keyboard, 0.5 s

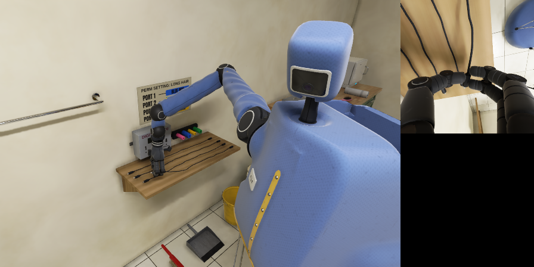R -222 841 1149, -8 100 -4, 46 0 -89, 5, tips 0 -14 158, 15 13 159, -15 12 160. Base. Camera 1778, 2 45 89, 100 -3 0

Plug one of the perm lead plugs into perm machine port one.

> a17 r33 w53 e31 l1 x5 thumb 0 2 -1 index 0 -1 -1 middle 0 -2 -1
